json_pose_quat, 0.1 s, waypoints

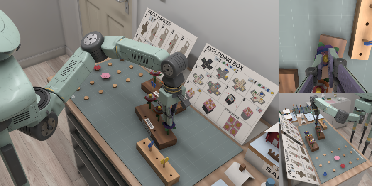R 651 -223 131, 1 -1 -100, -100 -2 -1, 9. Base. Camera 78 -826 955, 44 62 -65, 82 -57 1
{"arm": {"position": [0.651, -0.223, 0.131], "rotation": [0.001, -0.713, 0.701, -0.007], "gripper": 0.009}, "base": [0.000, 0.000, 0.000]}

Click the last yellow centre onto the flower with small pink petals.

{"arm": {"position": [0.653, -0.221, 0.108], "rotation": [0.000, -0.713, 0.701, -0.002], "gripper": 0.000}}
